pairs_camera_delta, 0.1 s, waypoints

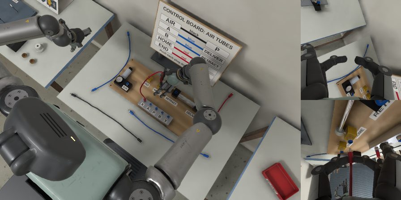R 56 -103 1168, -62 16 77, -12 95 -29, 7, tips 0 -13 128, 23 78 144, 0 11 130, -23 79 145. L -347 -329 1094, 9 -30 95, 84 -49 -23, 17, tips 0 18 129, 23 -95 135, 0 -16 131, -23 -95 135. Base. Camera 1182, -1 -30 -95

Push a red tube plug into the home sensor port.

R: position x=+1 y=+6 z=+14 rotation rx=+0.1 ry=+0.2 rz=-0.3 grip=-7 thumb thumb_x=+0 thumb_y=+12 thumb_z=-7 index index_x=+0 index_y=-1 index_z=+1 middle middle_x=+0 middle_y=-23 middle_z=-17 ring ring_x=+0 ring_y=+0 ring_z=+0 | L: position x=+0 y=+0 z=+0 thumb thumb_x=+0 thumb_y=+0 thumb_z=+0 index index_x=+0 index_y=-4 index_z=-4 middle middle_x=+0 middle_y=+0 middle_z=+0 ring ring_x=+0 ring_y=-4 ring_z=-4 | base forward=-1 left=+0 turn_left=+0.0
